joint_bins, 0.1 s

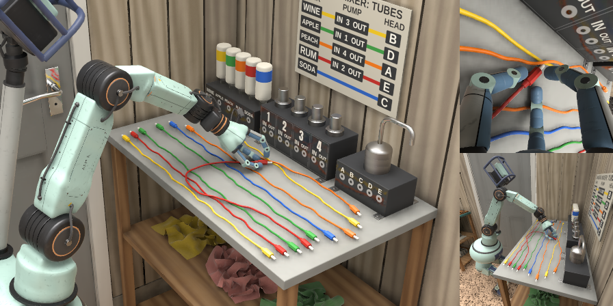R joints -13 9 101 -64 36 150, 623 3 22, 63 -36 -69, -14 -92 36, 26, tips 0 -22 147, 18 10 147, -18 11 147. Torso joints 20. Base. Camera -453 -1343 975, 51 71 -48, 82 -58 1

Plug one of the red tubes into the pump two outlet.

128 127 127 131 129 124 48 128 128 128 128 128 128 128 128 128 128 128 128 128
